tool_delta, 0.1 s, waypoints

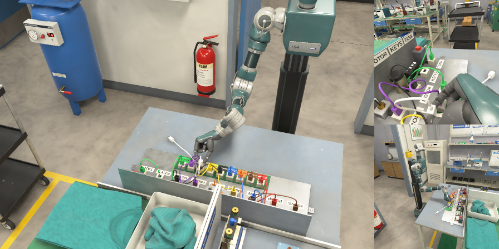R 1 1125 989, -21 74 -64, -94 1 33, 5, tips 15 32 124, 16 60 125, 7 45 62, -10 43 56, -22 42 51. Base. Camera 2003, -4 68 73, 100 5 0

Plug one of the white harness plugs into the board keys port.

R492494507499501500495t502514496i502485495r500500500l500500500 B500500500
